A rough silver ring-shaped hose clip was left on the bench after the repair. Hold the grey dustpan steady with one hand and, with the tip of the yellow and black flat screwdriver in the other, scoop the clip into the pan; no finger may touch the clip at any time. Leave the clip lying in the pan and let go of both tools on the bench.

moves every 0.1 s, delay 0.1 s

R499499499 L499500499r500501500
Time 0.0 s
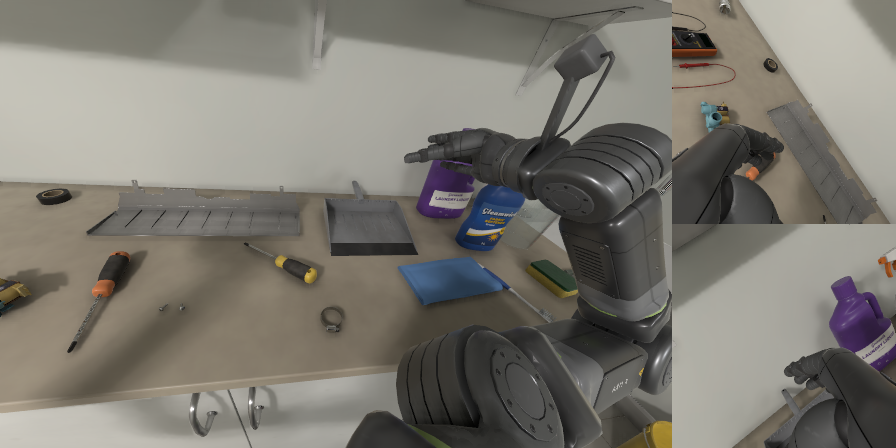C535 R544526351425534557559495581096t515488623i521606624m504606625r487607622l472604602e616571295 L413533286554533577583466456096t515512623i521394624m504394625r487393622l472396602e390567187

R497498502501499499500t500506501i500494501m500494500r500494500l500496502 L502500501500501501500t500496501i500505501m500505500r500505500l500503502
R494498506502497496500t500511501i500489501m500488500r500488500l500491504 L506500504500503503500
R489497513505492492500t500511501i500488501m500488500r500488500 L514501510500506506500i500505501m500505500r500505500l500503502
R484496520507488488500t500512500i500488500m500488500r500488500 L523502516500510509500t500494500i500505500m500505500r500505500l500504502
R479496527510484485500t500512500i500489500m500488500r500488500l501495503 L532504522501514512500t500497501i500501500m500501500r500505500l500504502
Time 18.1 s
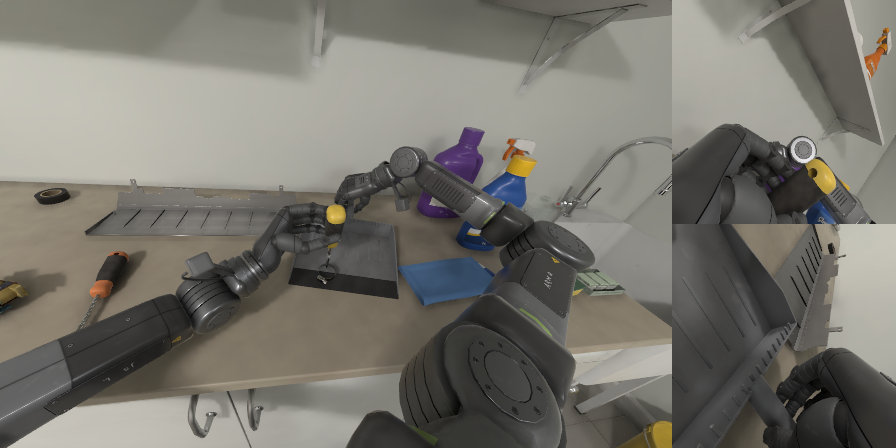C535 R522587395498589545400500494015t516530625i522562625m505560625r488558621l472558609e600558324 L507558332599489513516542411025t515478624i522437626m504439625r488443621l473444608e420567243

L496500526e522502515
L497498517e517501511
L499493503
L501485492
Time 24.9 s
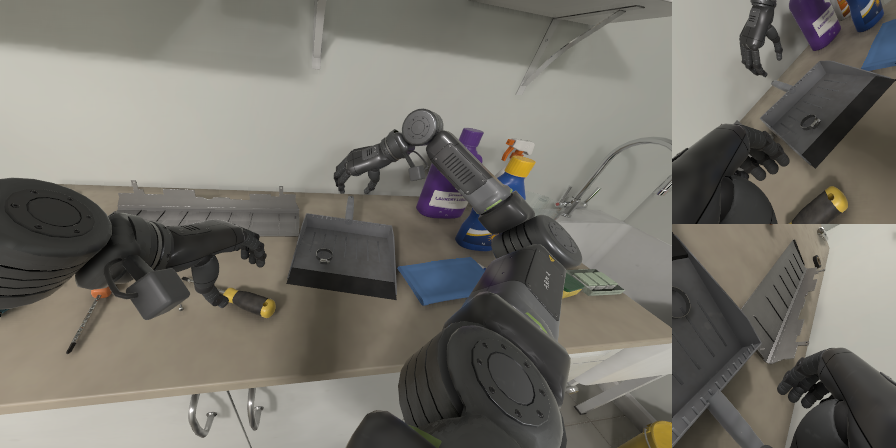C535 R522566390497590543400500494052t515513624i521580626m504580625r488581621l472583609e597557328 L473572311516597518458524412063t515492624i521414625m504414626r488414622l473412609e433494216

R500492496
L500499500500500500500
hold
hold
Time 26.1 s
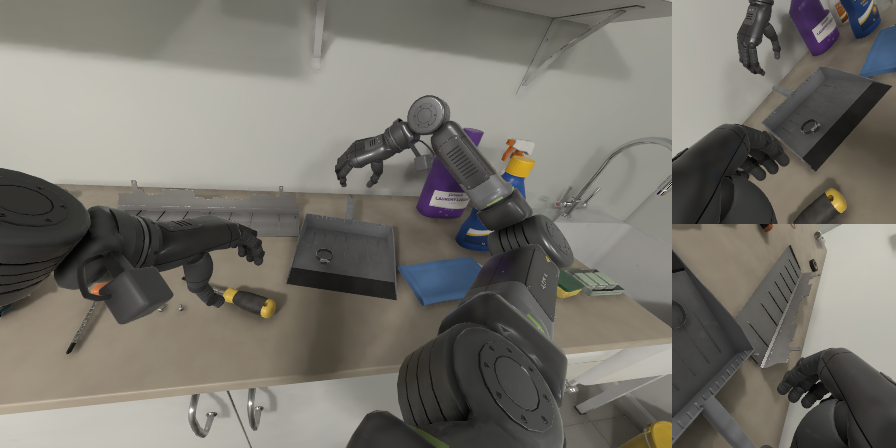C535 R523562388498590542400500494052t515513624i521580626m504580625r488581621l472583609e595558329 L473569309517597519458524413063t515492624i521414625m504414626r488414622l473412609e434492214

hold
hold
hold
hold
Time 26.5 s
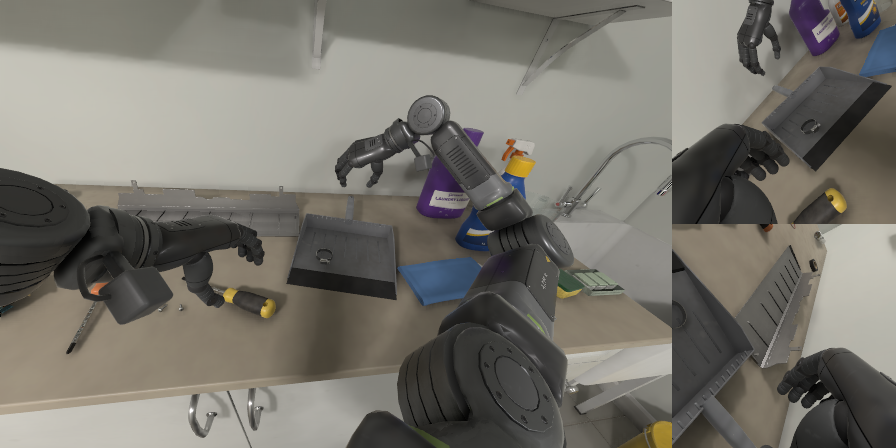C535 R522562388498590542400500494052t515513624i521580626m504580625r488581621l472583609e595558329 L473569309517597519458524413063t515492624i521414625m504414626r488414622l473412609e434492214

hold
hold
hold
hold
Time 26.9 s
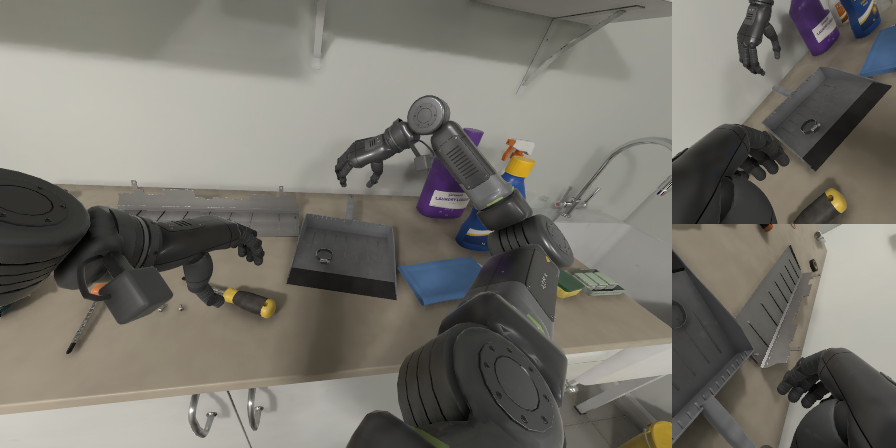C535 R522562388498590542400500494052t515513624i521580626m504580625r488581621l472583609e595558329 L473569309517597519458524413063t515492624i521414625m504414626r488414622l473412609e434492214

hold
hold
hold
hold
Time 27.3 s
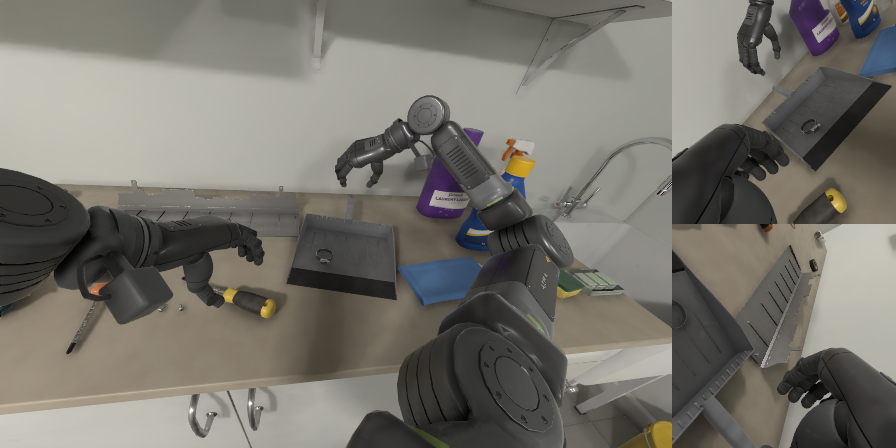C535 R523562388498590542400500494052t515513624i521580626m504580625r488581621l472583609e595558329 L473569309517597519458524413063t515492624i521414625m504414626r488414622l473412609e434492214

done
